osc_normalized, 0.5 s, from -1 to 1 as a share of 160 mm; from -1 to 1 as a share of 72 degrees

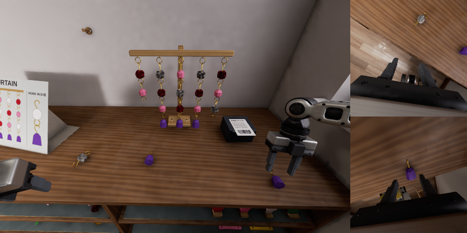R 277 -440 843, -27 16 -95, -49 -87 -1, 56. L 377 241 931, 34 0 -94, 1 -100 0, 56. Base. Head -18 35. Camera 124 -27 1249, 78 -25 -58, -31 -95 0

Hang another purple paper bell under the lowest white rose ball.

[-0.028, -0.017, -0.033, 0.006, 0.019, 0.000, -0.01, 0.000, 0.000, 0.000, 0.000, 0.000, 0.000, -0.01, 0.000, 0.000, 0.000, 0.000, 0.000]
